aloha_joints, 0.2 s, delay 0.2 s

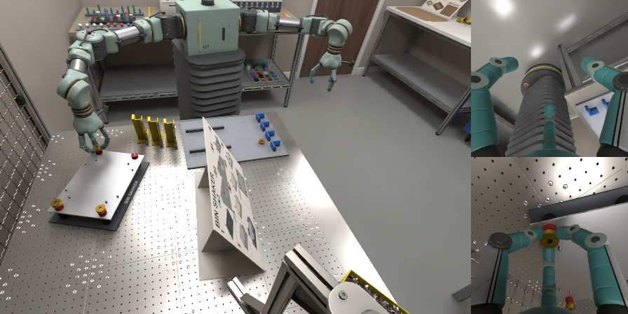R joints 97 67 -106 59 -114 100 125, 478 -618 90, -1 -1 -100, 97 26 -1, 22, tips 0 -18 146, 16 9 146, -18 9 146. L joints 88 63 -74 92 -138 131 -31, 487 424 178, 0 1 -100, 97 -23 0, 94, tips 0 55 146, 47 -27 147, -47 -27 147. Torso joints 324. Base. Camera 1349 -493 767, -64 34 -69, 42 90 6
[1.536, 1.099, -1.297, 1.614, -2.413, 2.280, -0.547, 0.66, 0.000, 0.055, 0.146, 0.047, -0.027, 0.147, -0.047, -0.027, 0.147, 1.687, 1.171, -1.852, 1.022, -1.985, 1.745, 2.181, 0.15, 0.000, -0.018, 0.146, 0.016, 0.009, 0.146, -0.018, 0.009, 0.146, 0.324, 0.000, 0.000, 0.000]

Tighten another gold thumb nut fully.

[1.533, 1.098, -1.296, 1.613, -2.413, 2.277, -0.546, 0.66, 0.000, 0.055, 0.146, 0.048, -0.028, 0.147, -0.047, -0.027, 0.146, 1.662, 1.169, -1.812, 1.008, -1.998, 1.760, 2.922, 0.06, 0.000, -0.017, 0.146, 0.015, 0.009, 0.146, -0.016, 0.008, 0.145, 0.325, 0.000, 0.000, 0.000]
